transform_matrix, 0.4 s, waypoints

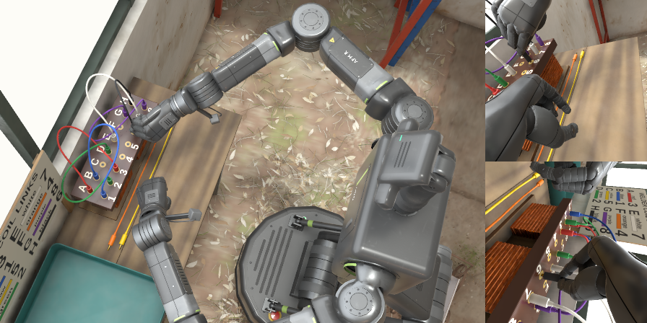R 655 -62 167, 80 -1 -60, 3 100 2, 0, tips 13 41 125, 16 57 127, 6 45 63, -10 43 56, -22 42 51. L 523 65 96, -10 -23 -97, -55 82 -14, 8, tips 15 -31 124, 15 -63 125, 7 -44 74, -10 -40 66, -22 -39 60. Base. Camera 341 439 1509, 1 -35 -94, -94 -32 10
right matrix: -0.604 0.031 0.797 0.655 0.033 0.999 -0.013 -0.062 -0.797 0.018 -0.604 0.167; gripper: 0.000; thumb: 0.013 0.041 0.125; index: 0.016 0.057 0.127; middle: 0.006 0.045 0.063; ring: -0.010 0.043 0.056; little: -0.022 0.042 0.051
left matrix: -0.830 -0.549 -0.097 0.523 -0.517 0.823 -0.234 0.065 0.209 -0.143 -0.967 0.096; gripper: 0.008; thumb: 0.015 -0.031 0.124; index: 0.015 -0.063 0.125; middle: 0.007 -0.044 0.074; ring: -0.010 -0.040 0.066; little: -0.022 -0.039 0.060
base: 0.000 0.000 0.000

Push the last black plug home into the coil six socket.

right matrix: -0.617 0.036 0.786 0.655 0.026 0.999 -0.026 -0.064 -0.787 0.004 -0.617 0.152; thumb: 0.018 0.065 0.115; index: 0.021 0.030 0.115; middle: 0.006 0.044 0.064
left matrix: -0.829 -0.550 -0.099 0.524 -0.518 0.823 -0.233 0.064 0.209 -0.142 -0.967 0.096; thumb: 0.015 -0.031 0.125; index: 0.016 -0.063 0.126; middle: 0.007 -0.043 0.074; ring: -0.010 -0.041 0.065; little: -0.021 -0.039 0.059
base: 0.000 0.000 -0.001
